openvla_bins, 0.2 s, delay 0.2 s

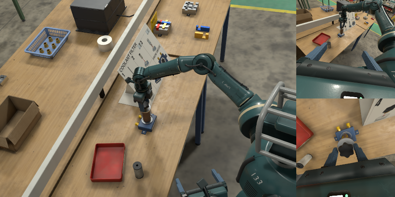R -18 34 1621, 9 67 74, 41 -70 58, 50. L 154 255 1034, -18 -35 92, 97 -22 11, 110. Base. Camera 1390, -9 -66 -75

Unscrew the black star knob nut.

128 128 128 136 188 193 116 128 128 128 128 128 128 255 128 128 128
